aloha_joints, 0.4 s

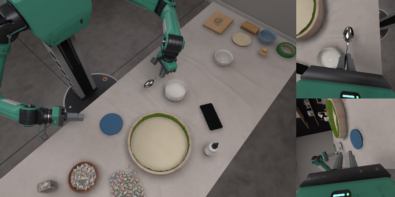R joints -10 40 6 126 -99 54 52, 495 -258 123, 58 71 -39, -26 -30 -92, 20. L joints 63 34 -57 92 -102 102 -61, 618 170 143, -8 -18 -98, -93 36 1, 7. Torso joints 756. Camera 968 -314 976, -32 35 -88, 73 68 0
[1.101, 0.597, -0.996, 1.605, -1.780, 1.775, -1.058, 0.07, -0.183, 0.692, 0.110, 2.193, -1.733, 0.936, 0.914, 0.18, 0.756]

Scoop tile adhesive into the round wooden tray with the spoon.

[1.268, 0.579, -1.132, 1.351, -1.838, 1.810, -1.197, 0.00, -0.183, 0.692, 0.110, 2.193, -1.732, 0.936, 0.913, 0.18, 0.756]
